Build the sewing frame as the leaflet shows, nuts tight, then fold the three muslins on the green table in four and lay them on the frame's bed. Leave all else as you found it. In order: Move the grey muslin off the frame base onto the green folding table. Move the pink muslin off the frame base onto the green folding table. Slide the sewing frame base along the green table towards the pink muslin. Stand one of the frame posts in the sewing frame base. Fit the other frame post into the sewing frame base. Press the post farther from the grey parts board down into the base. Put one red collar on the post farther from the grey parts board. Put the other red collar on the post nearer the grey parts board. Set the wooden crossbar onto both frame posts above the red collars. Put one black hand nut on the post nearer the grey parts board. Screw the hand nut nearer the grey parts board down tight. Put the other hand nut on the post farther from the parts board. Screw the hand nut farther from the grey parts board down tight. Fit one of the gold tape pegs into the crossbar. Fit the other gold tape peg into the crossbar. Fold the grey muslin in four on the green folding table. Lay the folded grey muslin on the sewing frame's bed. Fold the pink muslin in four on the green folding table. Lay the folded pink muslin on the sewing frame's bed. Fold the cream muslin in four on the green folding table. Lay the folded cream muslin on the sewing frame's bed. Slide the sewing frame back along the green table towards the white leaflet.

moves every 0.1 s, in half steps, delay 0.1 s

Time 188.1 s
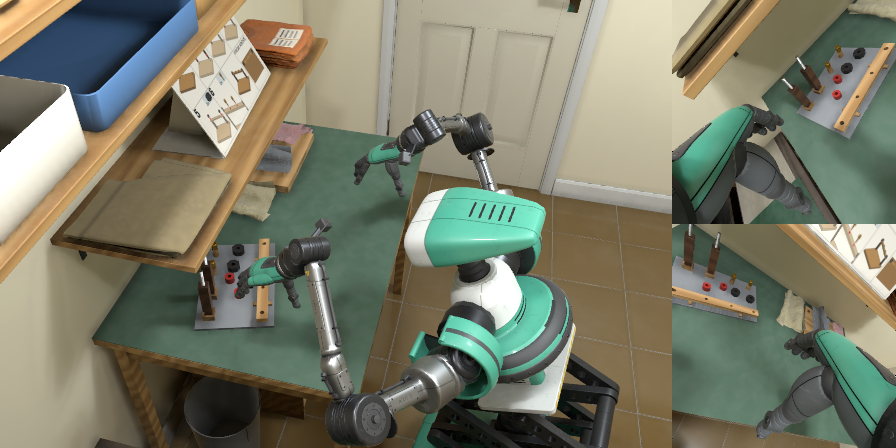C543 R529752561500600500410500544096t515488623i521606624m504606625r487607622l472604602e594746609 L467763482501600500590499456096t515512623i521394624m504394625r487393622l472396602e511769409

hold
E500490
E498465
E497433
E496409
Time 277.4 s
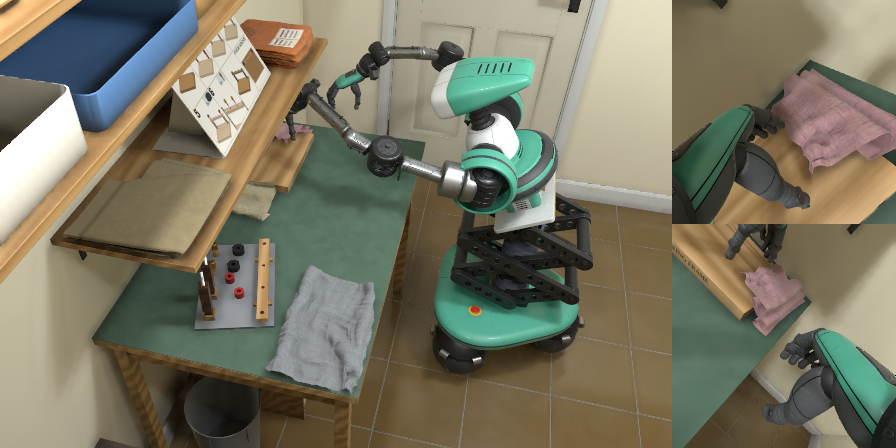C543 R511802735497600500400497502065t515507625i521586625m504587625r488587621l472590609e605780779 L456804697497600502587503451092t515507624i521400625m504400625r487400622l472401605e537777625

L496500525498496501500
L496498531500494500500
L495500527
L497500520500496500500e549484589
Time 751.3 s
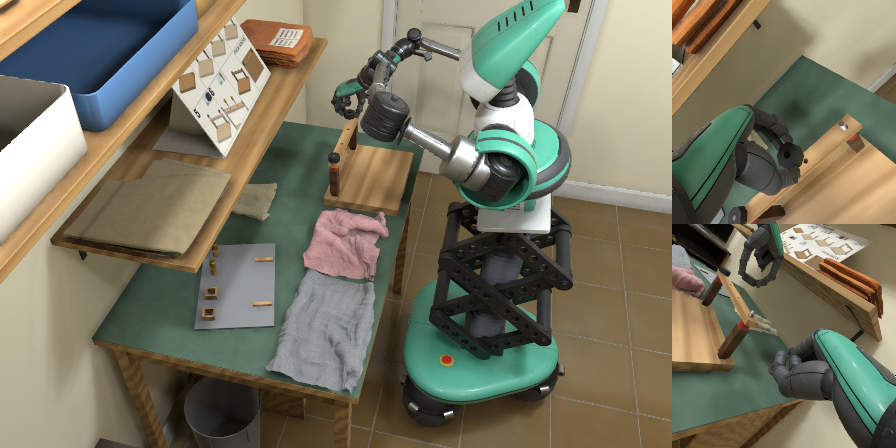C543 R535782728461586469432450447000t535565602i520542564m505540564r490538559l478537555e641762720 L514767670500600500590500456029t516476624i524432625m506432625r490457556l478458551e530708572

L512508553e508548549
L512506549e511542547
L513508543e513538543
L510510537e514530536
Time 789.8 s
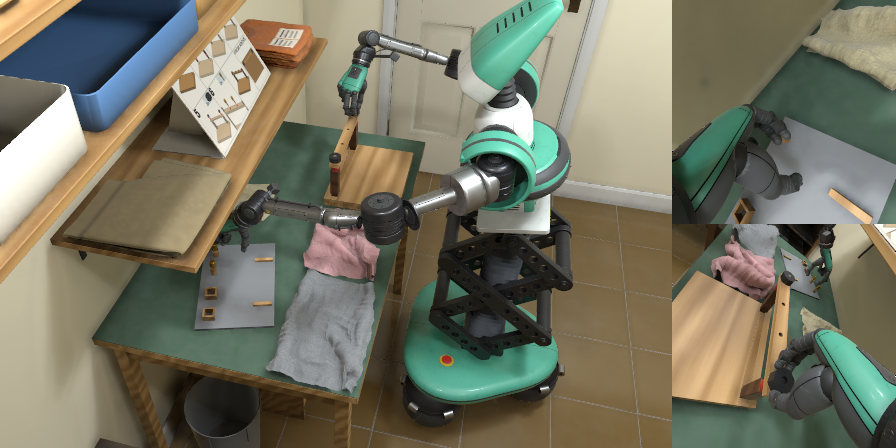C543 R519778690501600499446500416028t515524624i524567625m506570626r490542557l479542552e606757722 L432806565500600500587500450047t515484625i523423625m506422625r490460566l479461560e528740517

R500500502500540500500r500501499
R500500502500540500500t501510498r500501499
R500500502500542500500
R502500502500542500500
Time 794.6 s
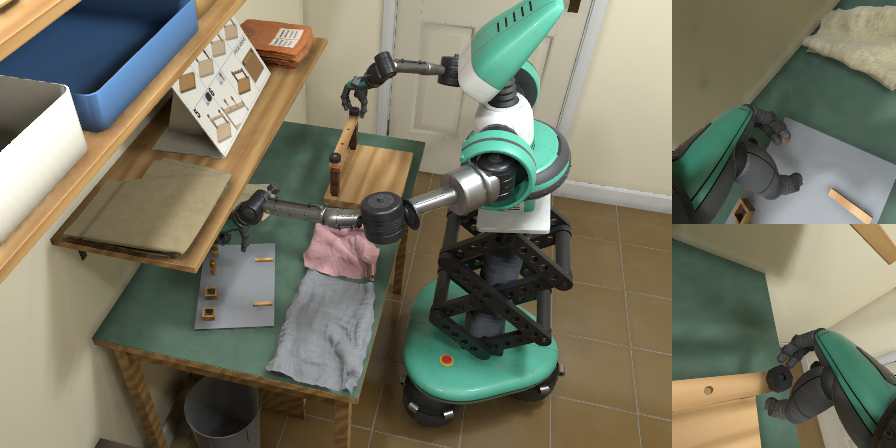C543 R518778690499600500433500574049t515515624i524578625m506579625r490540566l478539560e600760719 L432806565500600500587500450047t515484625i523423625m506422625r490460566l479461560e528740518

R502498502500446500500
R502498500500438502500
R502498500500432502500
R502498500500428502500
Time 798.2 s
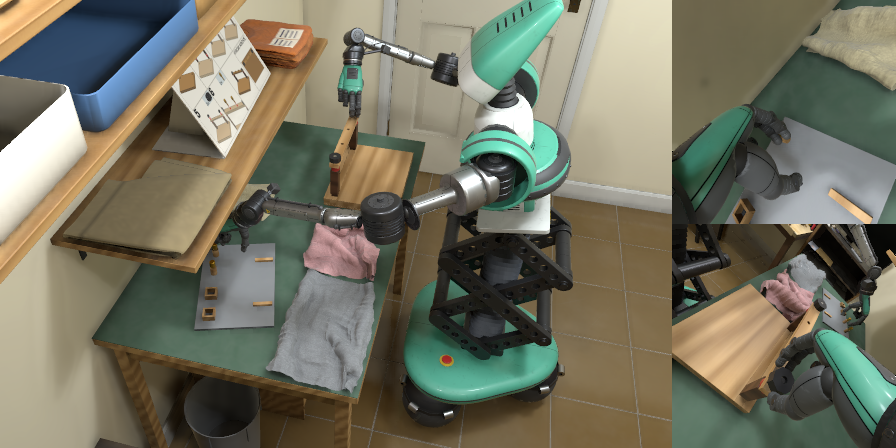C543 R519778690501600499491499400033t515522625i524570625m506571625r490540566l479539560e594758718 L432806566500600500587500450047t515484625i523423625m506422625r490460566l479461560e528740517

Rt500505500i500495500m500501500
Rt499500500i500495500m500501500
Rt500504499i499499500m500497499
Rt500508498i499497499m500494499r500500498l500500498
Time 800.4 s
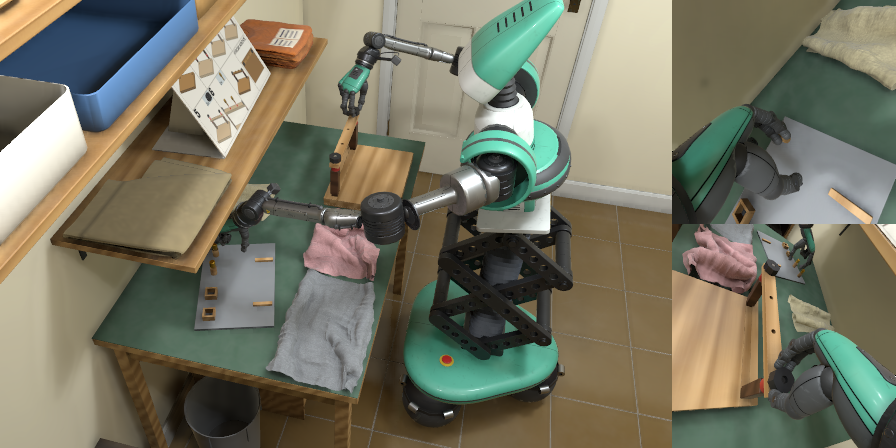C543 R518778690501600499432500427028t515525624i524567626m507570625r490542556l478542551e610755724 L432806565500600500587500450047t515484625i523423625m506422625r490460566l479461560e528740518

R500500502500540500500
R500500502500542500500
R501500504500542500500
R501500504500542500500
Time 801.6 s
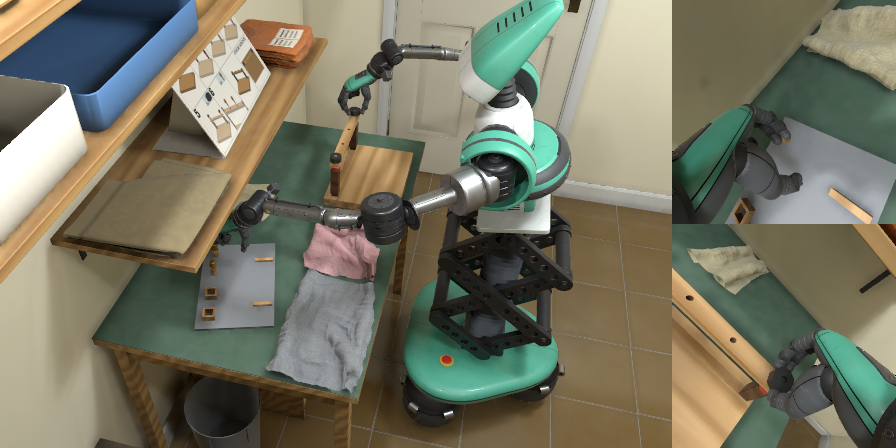C543 R518778690499600499400500506028t516525624i525567626m507570625r490543556l478542551e617752725 L432806565500600500587500450047t515484625i523423625m506422625r490460566l479461560e528740518

R503500504502542498500
R500500502500542498500
R501500504500542500500
R501502504500542500500t499509498r500501500e468512491
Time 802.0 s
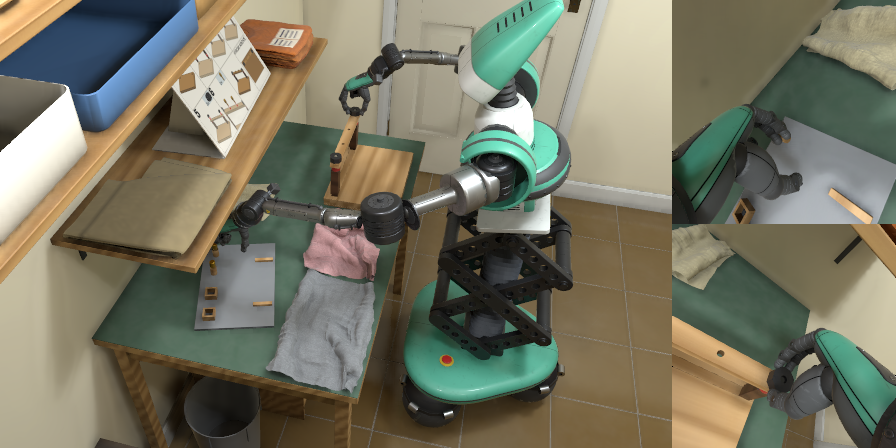C543 R518778690499600499406499535028t517525624i525567626m507570625r490543556l478542551e612755724 L432806565500600500587500450047t515484625i523423625m506422625r490460566l479461560e528740518

R502502502502542498500
R500500502502542498500
R500500502500540498500
R501502504500540498500
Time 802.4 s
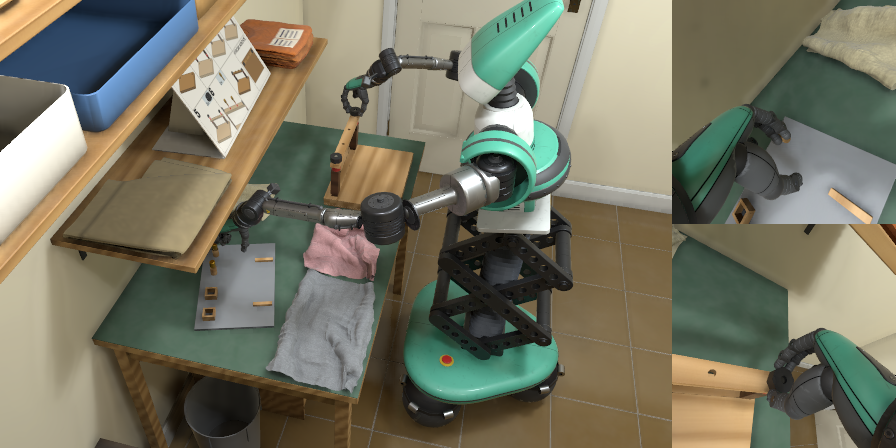C543 R518778690499600500421499561028t517524624i524566626m507569625r490543556l478542551e605758722 L432806565500600500587500450047t515484625i523423625m506422625r490460566l479461560e528740517

R503500504500532500500
R502500502502518500500
hold
hold
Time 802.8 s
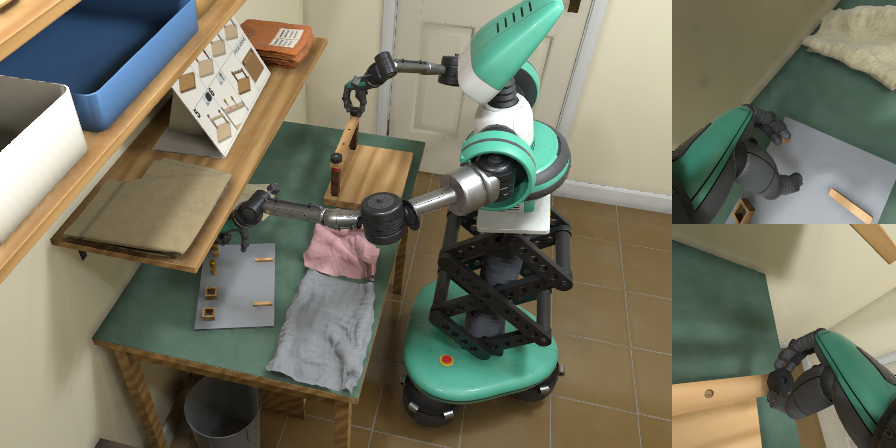C543 R518778690499600500436499577028t516524624i524566626m507569625r490543556l478542551e599760719 L432806565500600500587500450047t515484625i523423625m506422625r490460566l479461560e528740517

Rt499508499i499497499m499497500
Rt500503500i500499500m500499500
Rt500499500i500501500m500501500
Ri500502500
R500502502t500498500i500502500m500502500
Rt500498500i500503500m500503500
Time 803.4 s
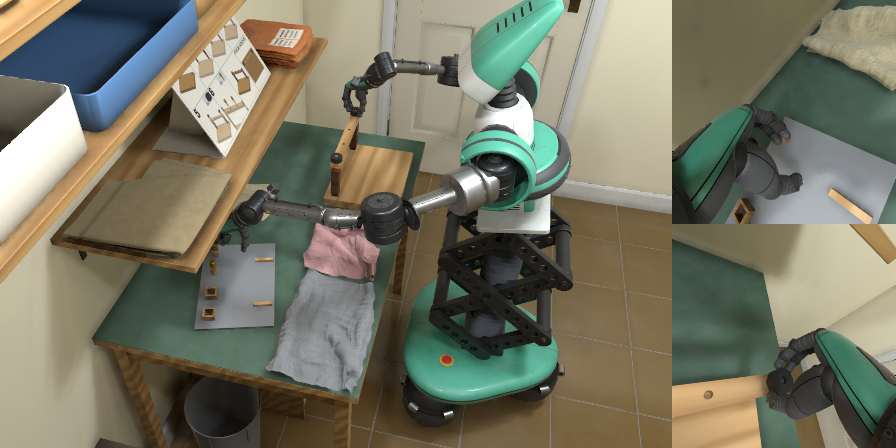C543 R518778690499600501436499577032t517522625i525567626m507570625r490543556l478542551e599760719 L432806566500600500587500450047t515484625i523423625m506422625r490460566l479461560e528740518

Rt500495500i500507500m500506500r500499501l500499501
Rt499492500i500510500m500508500r500500503
Rt499495500i499508500m500506500r500499505l501498505
Rr500497505l501499504
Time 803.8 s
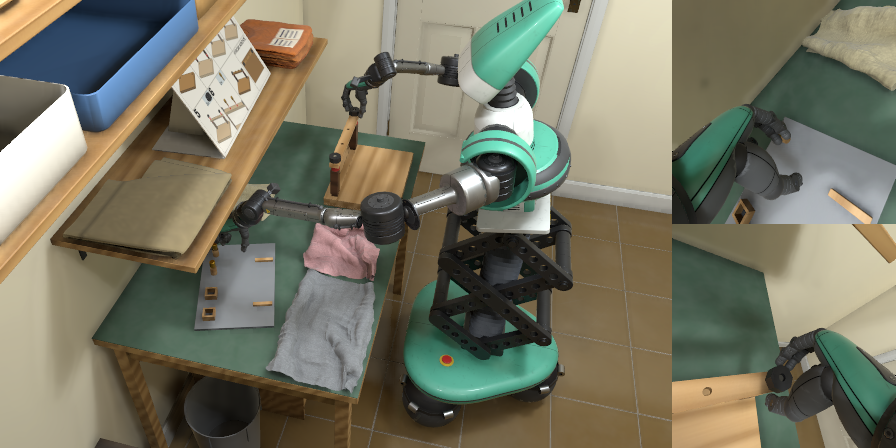C543 R518779690499600500436499577042t516517625i525574626m507576625r490543557l478541551e599760719 L432806566500600500587500450047t515484625i523423625m506422625r490460566l479461560e528740518

Rr500498506
Rt499500500l501500505
Rr500501503
Rr500500502l501499503
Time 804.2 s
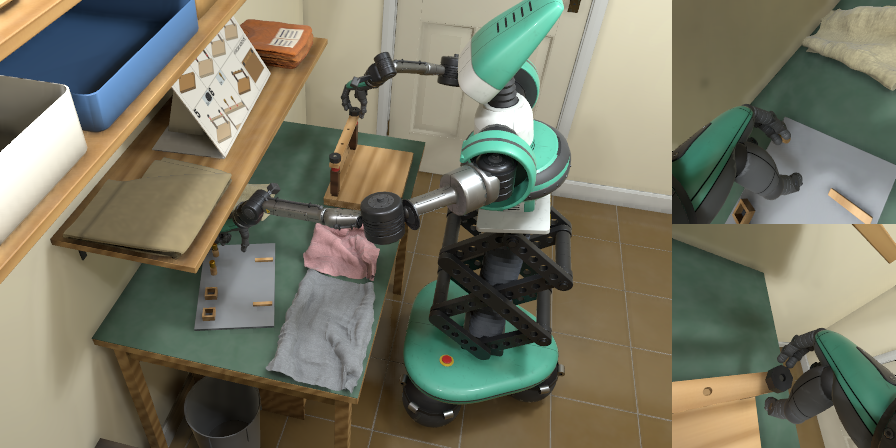C543 R518779690499600500436499577049t516515625i524578626m507579625r490540564l479540556e599760719 L432806566500600500587500450047t515484625i523423625m506422625r490460566l479461560e528740518

Rl500500501
hold
hold
R500498500500482500500
R502498500500466500500
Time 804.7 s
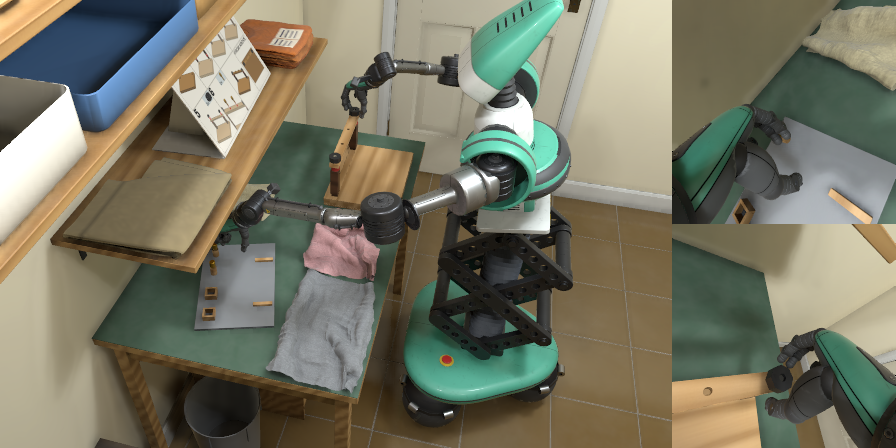C543 R518779690499600500435499576049t515515625i524578626m507579625r490540566l479539559e599760719 L432806566500600500587500450047t515484625i523423625m506422625r490460566l479461560e528740518

R502498502500452500500
R502498500500446500500
R502498500500438500500
R502498500498432502500e560464521
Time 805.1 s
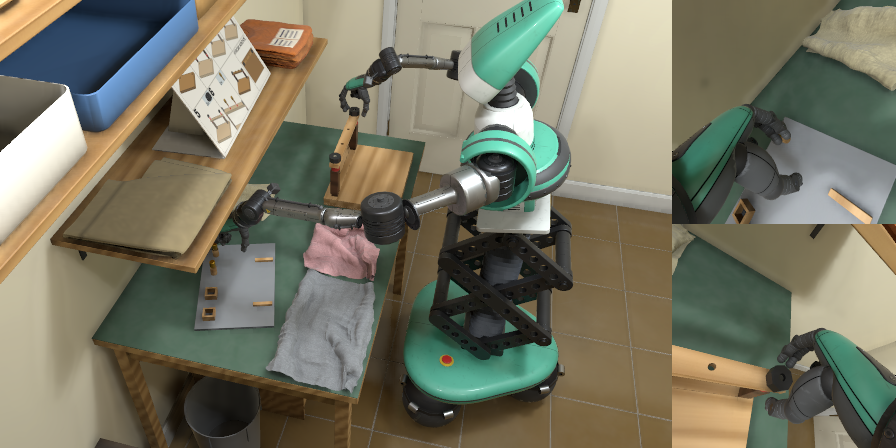C543 R518778690500600500413500549049t515515625i524578626m507579625r490540566l479539559e607757722 L432805566500600500587500450047t515484625i523423625m506422625r490460566l479461560e528740518

R500498500498428502500
R500498502500424502500
R500500502500422500500
R500500502500420500500
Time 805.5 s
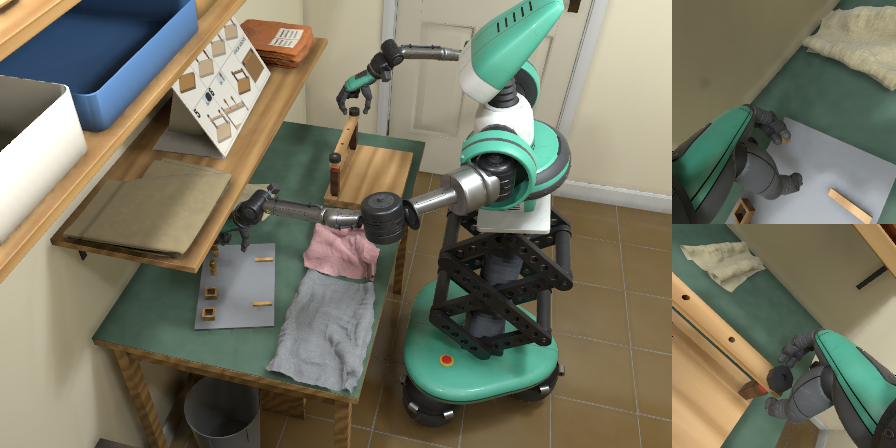C543 R518778690500600500400500498049t515515625i524578626m507579625r490540566l479539559e617751726 L432805566500600500587500450047t515484625i523423625m506422625r490460566l479461560e528740518

R500500502498420502500
R500498500498418502500
R500498500500420502500
R500498500500422502500
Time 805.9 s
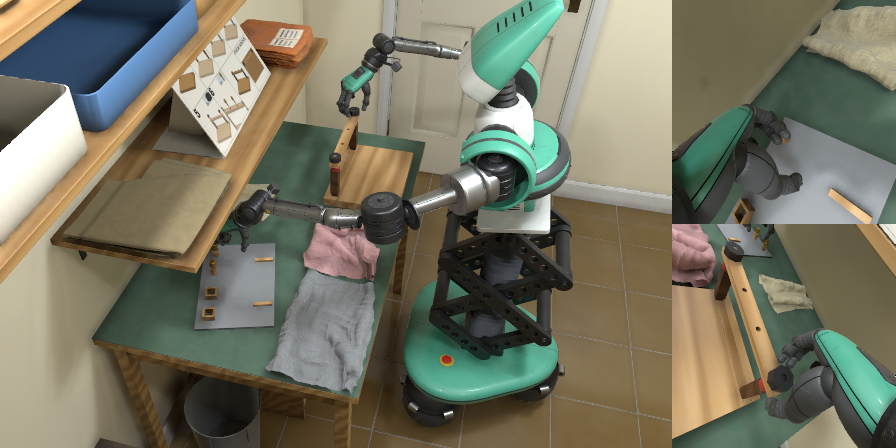C543 R518778690500600499417499444049t515515625i524578626m507579625r490540566l479539559e616752725 L432806566500600500587500450047t515484625i523423625m506422625r490460566l479461560e528740518

R500500500502424500500
R502500500502428500500
R500500500502434500500
R500500500500440500500
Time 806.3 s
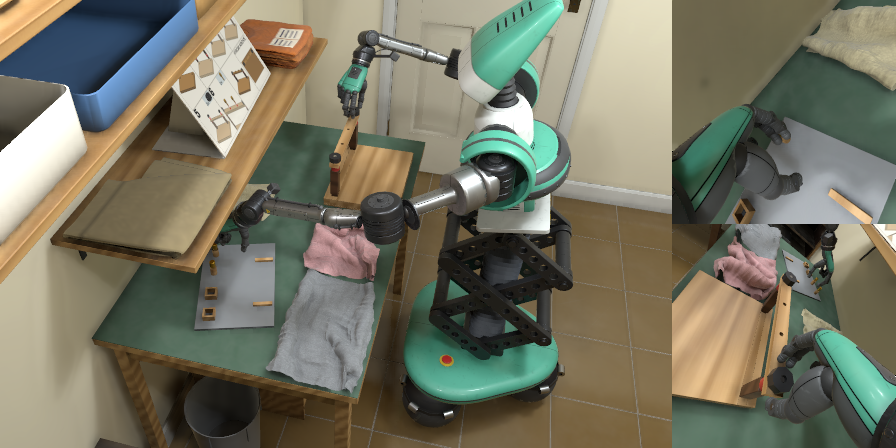C543 R519778690500600499456499410049t515515625i524578626m507579625r490540566l479539559e605757722 L432806566500600500587500450047t515484625i523423625m506422625r490460566l479461560e528740518

R500500500500448500500
R502500500502458500500
R502500500502474500500
hold
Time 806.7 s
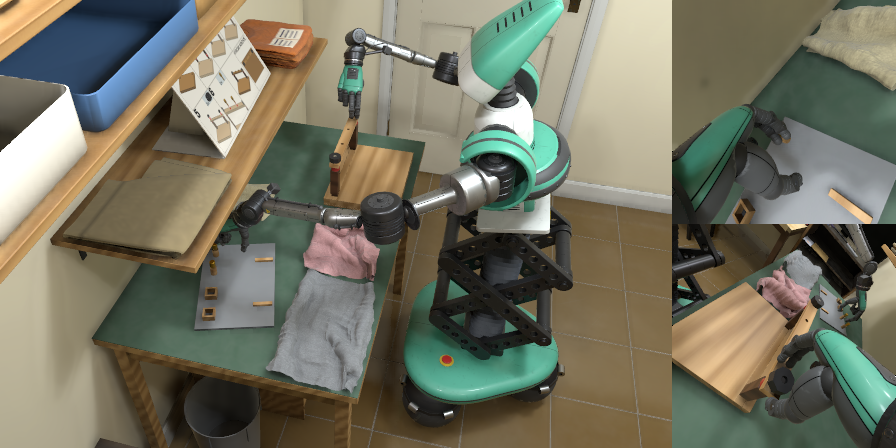C543 R519778690501600499490499401049t515515625i524578626m507579625r490540566l479539559e595758718 L432806566500600500587500450047t515484625i523423625m506422625r490460566l479461560e528740518

hold
hold
Rt500505500i500495500m500495500
hold
Rt500505500i500495500m500495500
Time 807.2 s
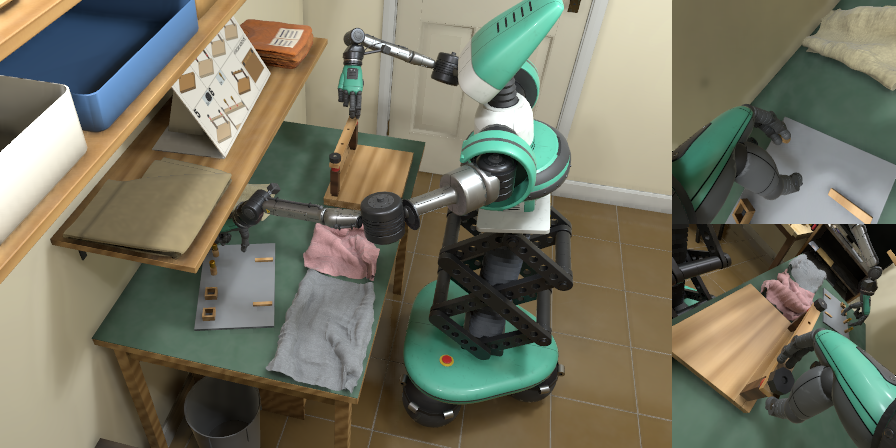C543 R519778690501600499492499400044t515517625i524576626m507577625r490540566l479539559e594758718 L432806566500600500587500450047t515484625i523423625m506422625r490460566l479461560e528740518

Rt500505500i500494500m500495500
Rt500505500i500494500m500495500
Rt500505500i500494500m500495500
Rt500505500i500494500m500495500
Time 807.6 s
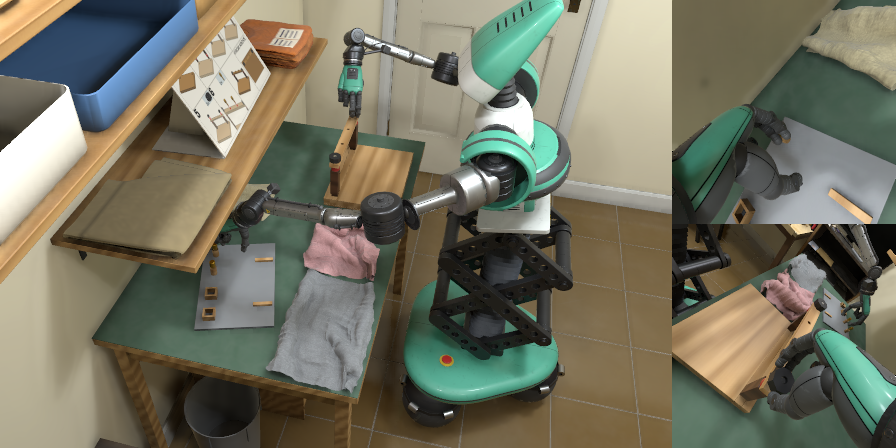C543 R519778690501600499491499400032t515523625i524569626m507571626r490540566l479539559e594758718 L432806566500600500587500450047t515484625i523423625m506422625r490460566l479461560e528740518

Rt500501500i500494500m499500500
Rt500505499i500498499m499498499
Rt501510497i499497498m500496498r500500498l500500498
Rt501509498i499498499r500500497l501500497
Rt501509498i499496499m500495499
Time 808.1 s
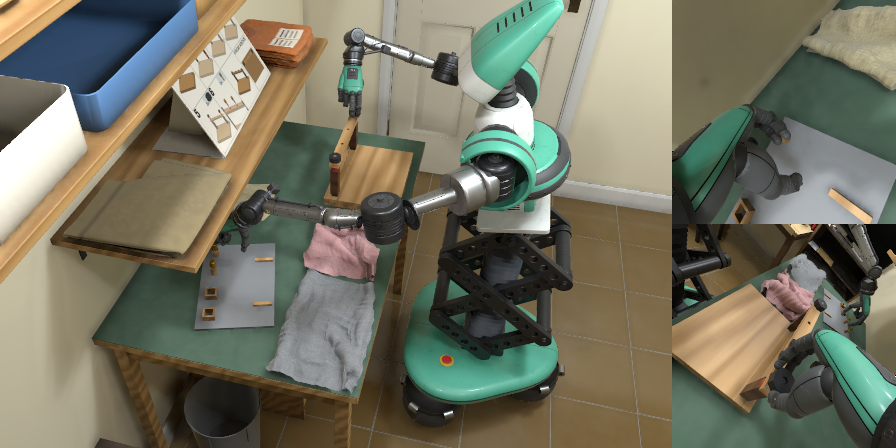C543 R519778690501600499491500400029t515524625i524567625m506570625r490540565l479539559e594758718 L432806566500600500587500450047t515485625i523423625m506422625r490460566l479461560e528740518

Rm500494499r500500497l501501497
Rr500500497
Rl500500498
Rr500500497l500500498
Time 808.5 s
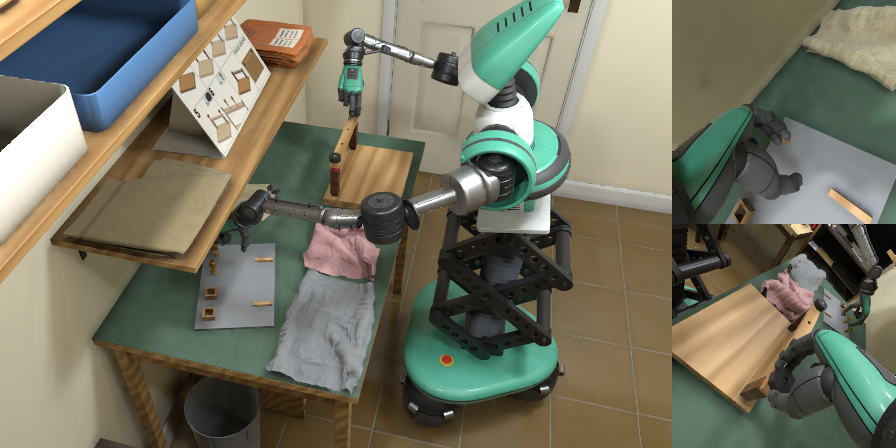C543 R519778690501600499491499400028t515525624i524567625m506570626r490540561l479540555e594758718 L432806566500600500587500450047t515484625i523423625m506422625r490460566l479461560e528740518

hold
R500500500500510500500
R500500500500524500500t500508498r500501499l500501499
R500500500500536500500e535494517
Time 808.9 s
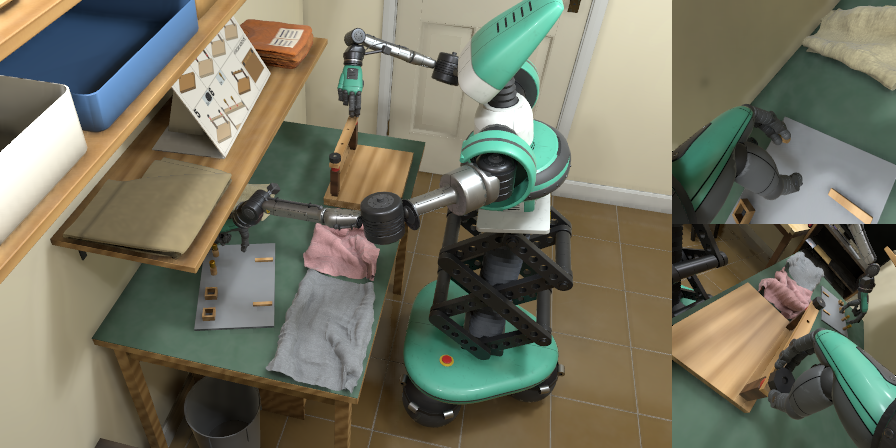C543 R519778690501600499487499401028t515525624i524567625m506570626r490540559l479540553e595758718 L432806566500600500587500450047t515484625i523423625m506422625r490460566l479461560e528740518

R500500500500540500500
R500500502500542500500t501509498m500494498r500501499
R500500502500542500500t502510498i500495499l500501499
R502500502500542500500t502511498m500493498r500501498
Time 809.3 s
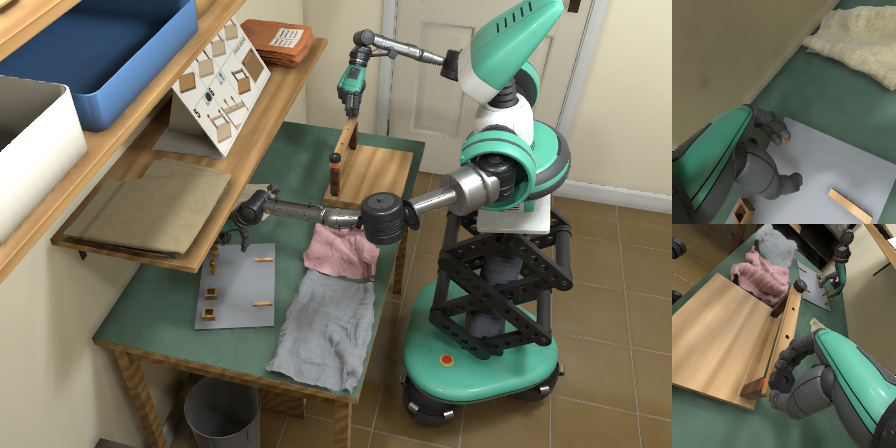C543 R518778690501600500459500409028t514525624i524566625m507570626r490541558l478541553e602757721 L432806565500600500587500450047t515484625i523423625m506422625r490460566l479461560e528740517

R502500502500542500500
R500500502498540500500r499501499l500500499
R500500502500540500500m499492497
R500500502500542500500
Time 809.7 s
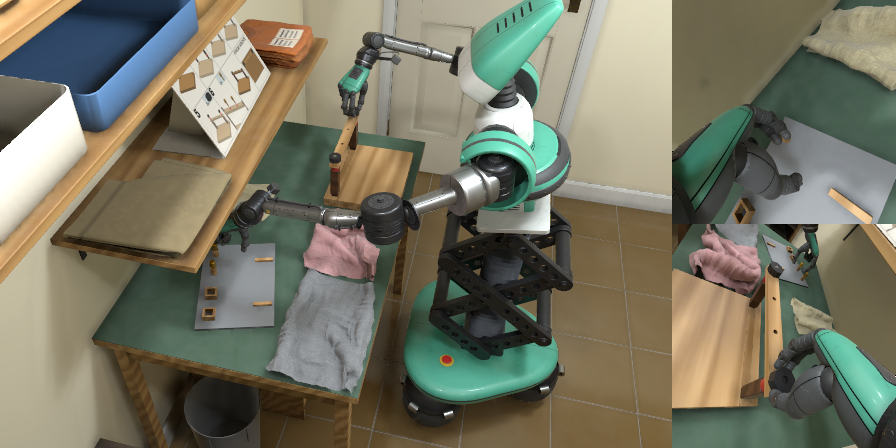C543 R518778690500600499435499424028t515525624i525566625m507570626r490542556l478542551e609755724 L432806565500600500587500450047t515484625i523423625m506422625r490460566l479461560e528740517

R502500502500542500500
R502500502500542500500
R501500504500542500500t502510498i498494499r500501499
R501500504500542500500
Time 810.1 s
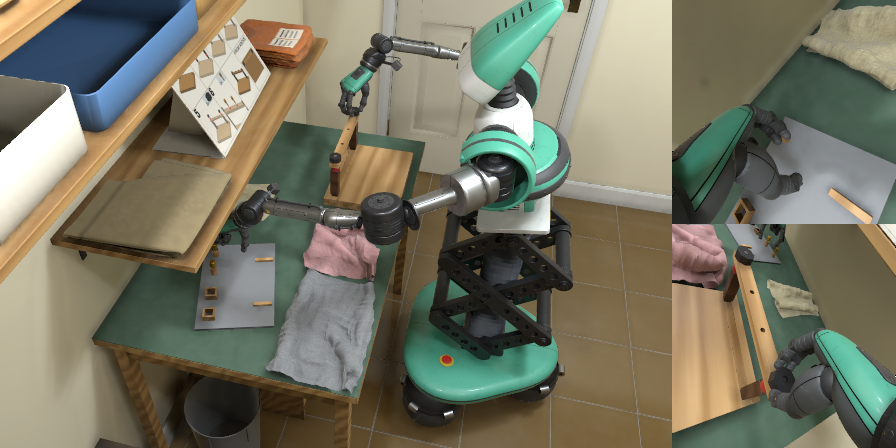C543 R518779690500600499415500447028t515526624i525567626m506570625r489543556l478542551e615752725 L432806565500600500587500450047t515484625i523423625m506422625r490460566l479461560e528740517

R501500504500540500500
R501500504500540500500
R501500504500542500500
R501500504500542500500
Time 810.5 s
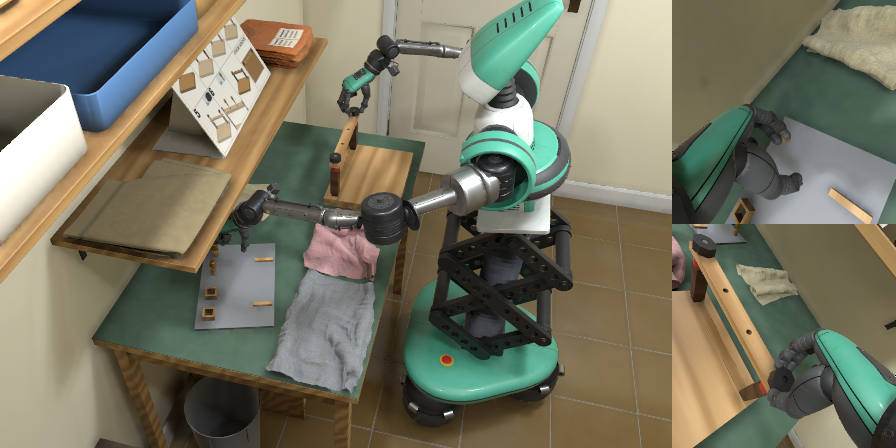C543 R518779690499600499404499473028t517526624i524567626m506570625r490543556l478542551e618750726 L432806565500600500587500450047t515484625i523423625m506422625r490460566l479461560e528740517

R503500504502542498500t499509498i499493498
R503500504502542498500
R501500504500542500500
R501500504500542500500
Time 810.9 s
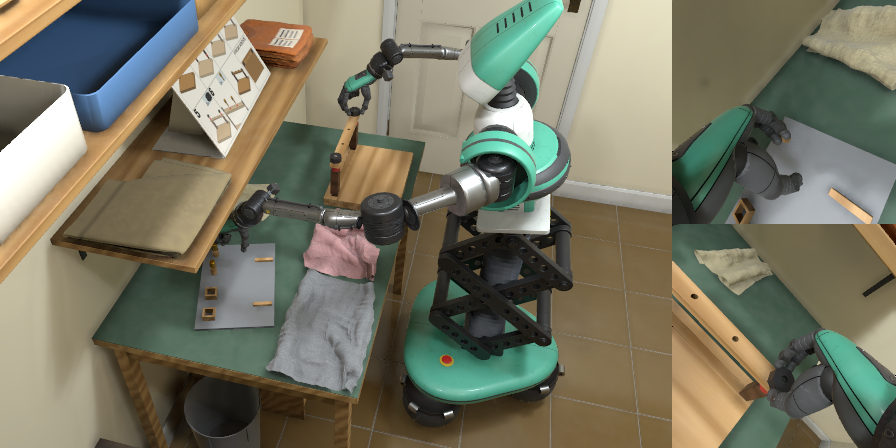C543 R518779689499600499400499502028t517525624i524567626m506570625r490543556l478542551e618751726 L432806565500600500587500450047t515484625i523423625m506422625r490460566l479461560e528740517

R501500504502542498500
R501500504502542498500
R501500504502542500500
R501500504500542500500t498511498
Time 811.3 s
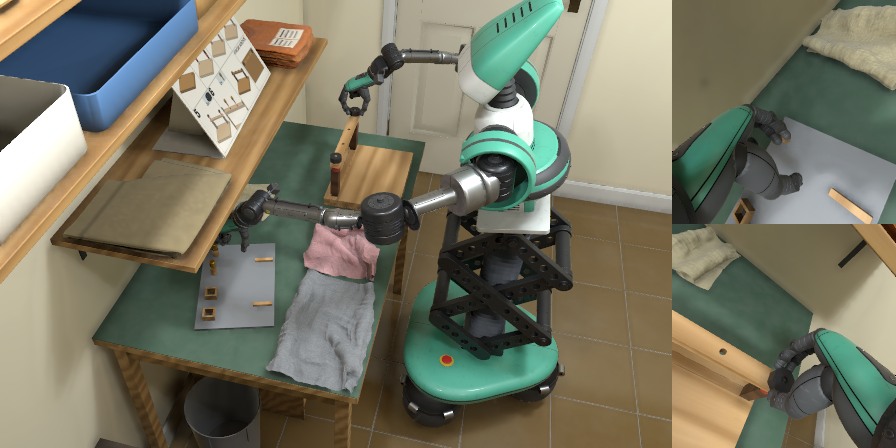C543 R518779689499600499405499531028t516525624i524566626m506569625r490543556l478542551e613753725 L432806565500600500587500450047t515484625i523423625m506422625r490460566l479461560e528740517

R503500504500542498500e468512491
R503500504500542498500
R501500504502542498500m500494499
R501502504502542498500
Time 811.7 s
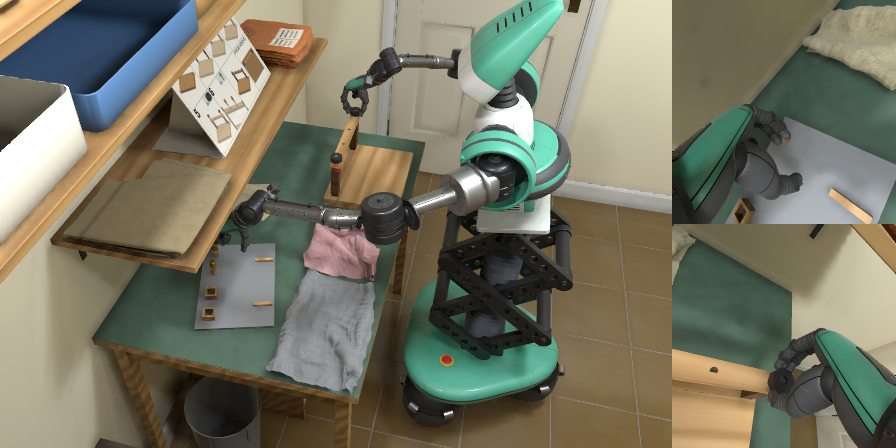C543 R518778689499600499418500557028t515524625i524566625m506569625r490543556l478542551e607756723 L432806565500600500587500450047t515484625i523423625m506422625r490460566l479461560e528740517

R501502506502542498500
R501502504502534500500
R503502504502518500500
hold
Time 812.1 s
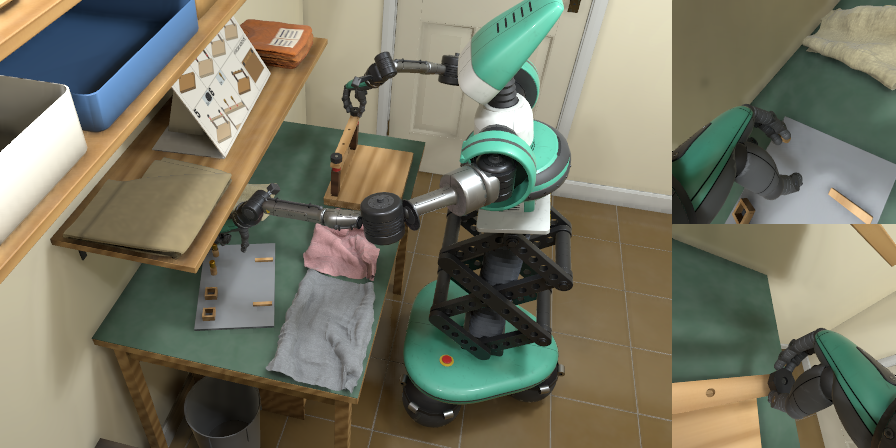C543 R518778689499600500435499576028t515524625i524565625m506569626r490543556l478542551e599760719 L432806565500600500587500450047t515484625i523423625m506422625r490460566l479461560e528740517

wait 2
Rt500506499i499498499m500497499
Rt501500500i500500501m500499500
Rt500499500i500501500m500501500
Rt500499500i500502500m500502500
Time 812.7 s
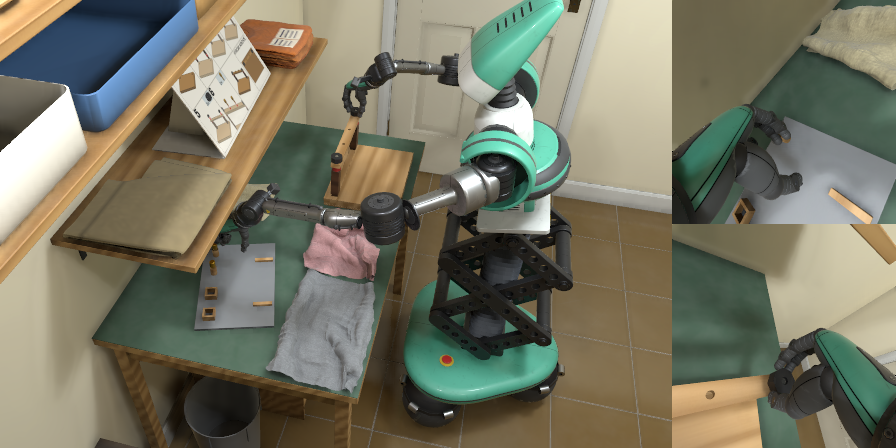C543 R518778690499600500436499577029t515523625i524566625m506569626r490543556l478542551e599760719 L432806565500600500587500450047t515484625i523423625m506422625r490460566l479461560e528740518

Rt499499500i500502500m500503500
Rt499498500i500503500m500504500
Rt499493500i500510500m500508500r500498504l501498502
R500498500t499492499i500510500m500507500r500499503l500499503
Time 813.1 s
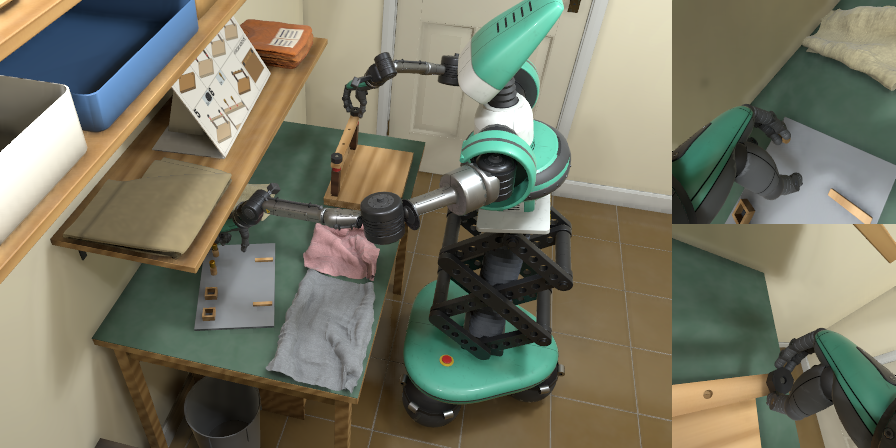C543 R518779690499600501436499577034t515521625i524568626m507572626r490543556l478542551e599760719 L432806566500600500587500450047t515484625i523423625m506422625r490460566l479461560e528740518

Rt500495500r500498507l501498506
Rr500500504l500500504
Rt501501500r500500504
Rr500500502l500500502
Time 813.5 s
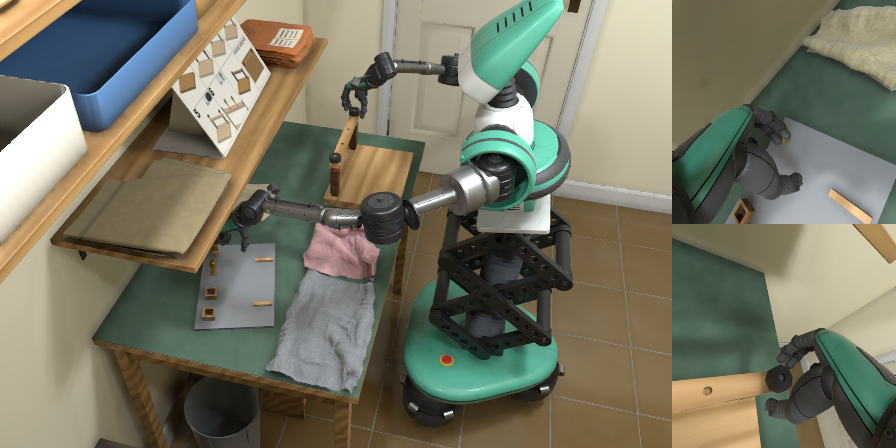C543 R518779690499600501436499577049t515514625i524578626m507579626r490541562l478540556e599760719 L432806566500600500587500450047t515484625i523423625m506422625r490460566l479461560e528740518

Rr500500502
hold
Rr500500502l501500501
Rr500499501l501500501
Rr500499501
R500500500500492500500r500499501l500499501
R498498498500476500500
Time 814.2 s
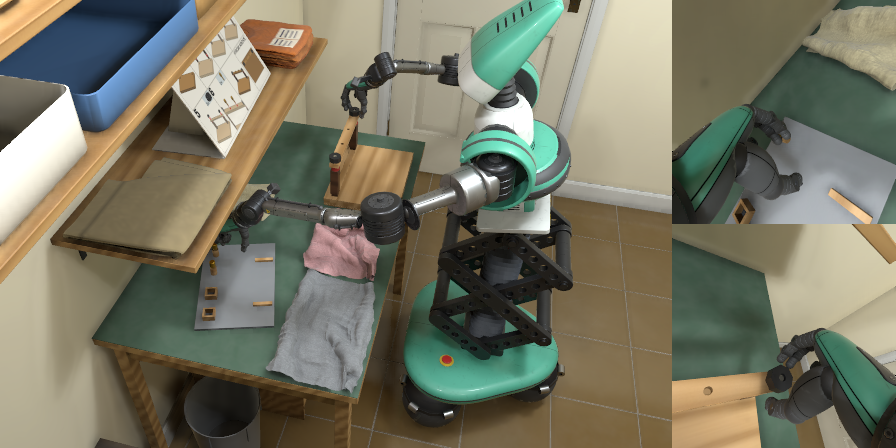C543 R518779690499600501436499576048t515515625i524578626m507579626r490541565l479540559e599760719 L432806566500600500587500450047t515484625i523423625m506422625r490460566l479461560e528740517

R500498498500460500500
R500498500500448500500
R502498502500440500500
R502498500498436500500
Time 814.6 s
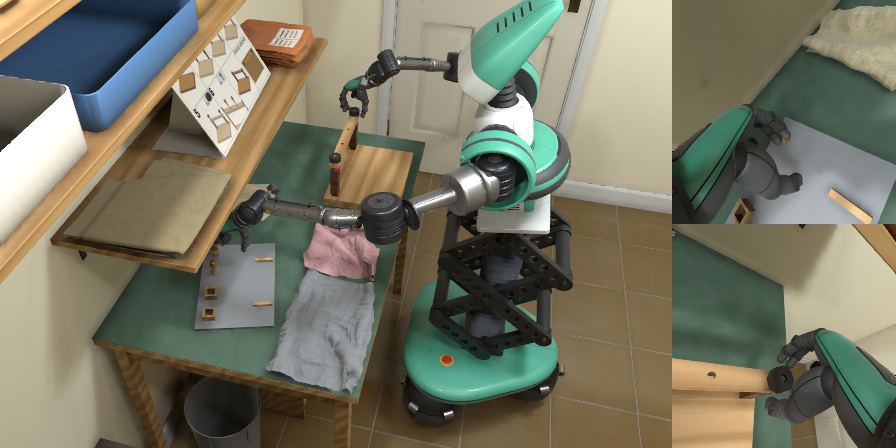C543 R518779690500600500419499558048t515515625i524578626m507579626r490540566l478539560e605758722 L432806566500600500587500450047t515484625i523423625m506422625r490460566l479461560e528740518

R502498500498430502500e558466519
R500500500500426502500
R500498502500422502500
R500500502500420500500
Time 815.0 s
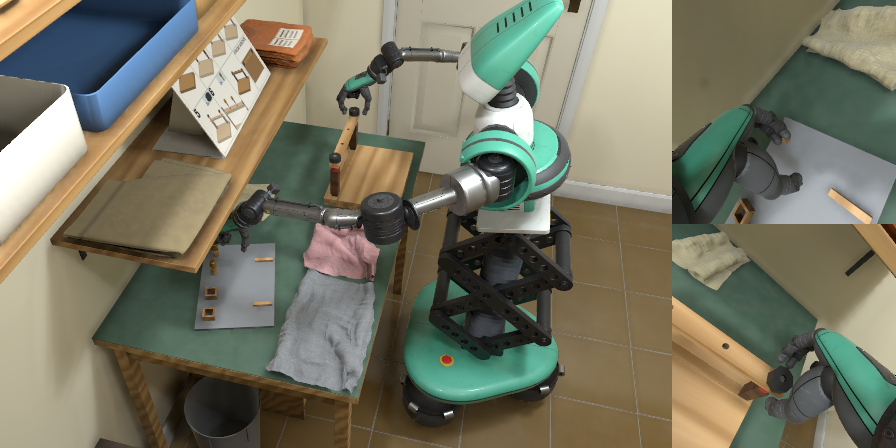C543 R518779690500600500401500512048t515515625i524578626m507579626r490540566l478539560e615752725 L432806566500600500587500450047t515484625i523423625m506422625r490460566l479461560e528740518

R500498502500420500500
R500498502500420500500
R500498502498420502500
R500500500498420502500
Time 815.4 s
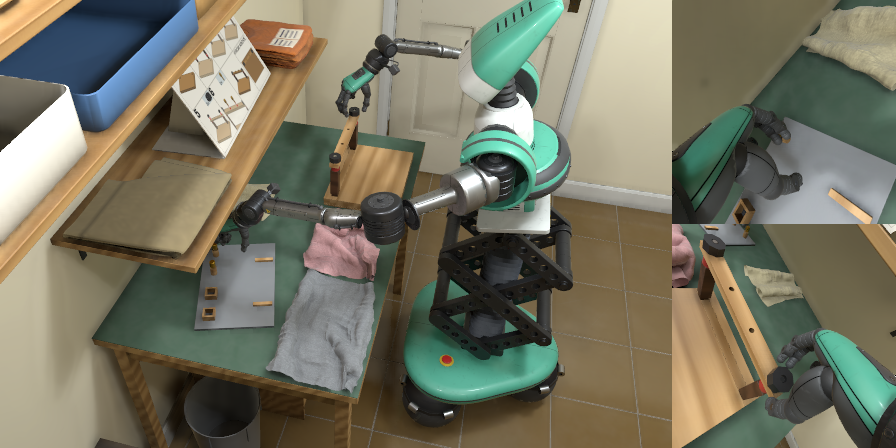C543 R518778690501600500410500457048t515515625i524578626m507579626r490540566l478539560e616751726 L432806566500600500587500450047t515484625i523423625m506422625r490460566l479461560e528740517

R500500500500422502500
R500500500502426500500
R500500500502432500500
R500500500502438500500
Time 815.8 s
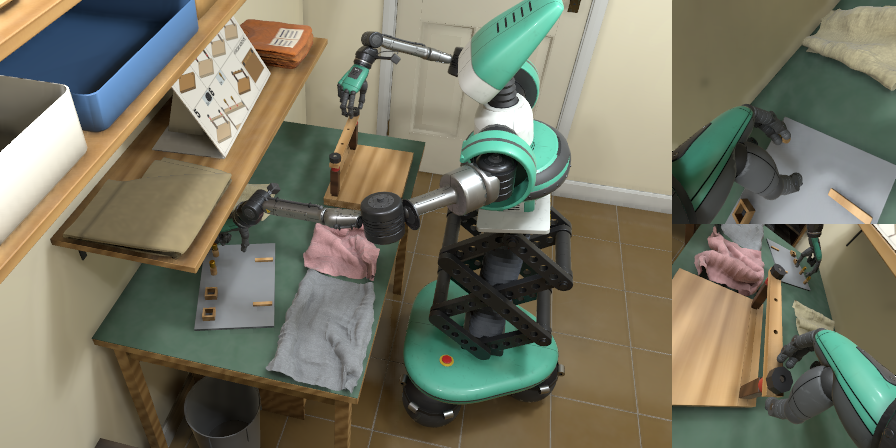C543 R518778690500600499446499416048t515515625i524578626m507579626r490540566l478539560e606756723 L432806566500600500587500450047t515484625i523423625m506422625r490460566l479461560e528740517

R502500500500444500500
R502500500500452500500
R500498500500466500500
R500498500502484500500
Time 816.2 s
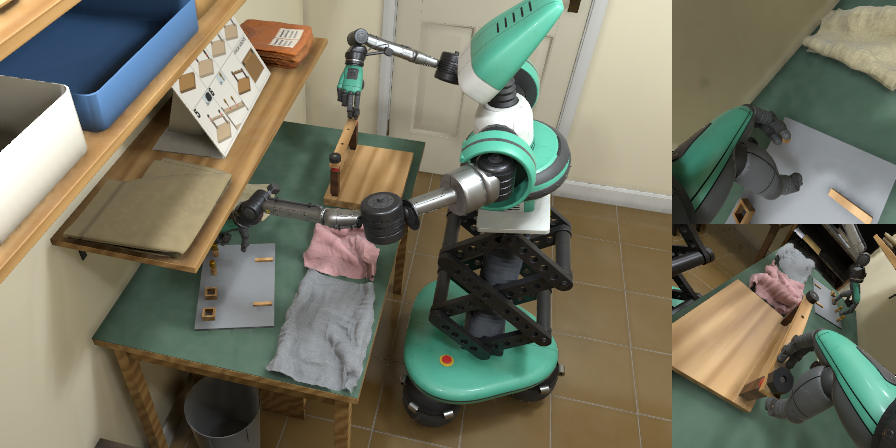C543 R518779690501600499484499401048t515515625i524578626m507579626r490540566l478539560e596758719 L432806566500600500587500450047t515485625i523423625m506422625r490460566l479461560e528740517

hold
hold
R500500500500500500500
R500500500
